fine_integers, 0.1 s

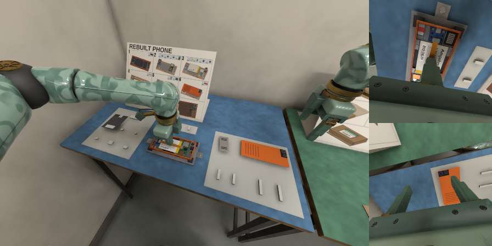R 528 -352 127, 0 0 -100, -98 18 0, 84. L 472 107 33, 0 0 -100, 98 -18 0, 0. Base. Head 8 46. Camera 174 10 454, 69 9 -72, 13 -99 0
52795,-35242,12679,20069,-24127,56,8448,47180,10676,3311,24099,20150,-36,0,0,0,0,1321,8010

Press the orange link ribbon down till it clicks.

52800,-35242,12676,20070,-24126,55,8448,47127,10651,2734,24103,20153,-42,0,1,-3,0,1316,8012
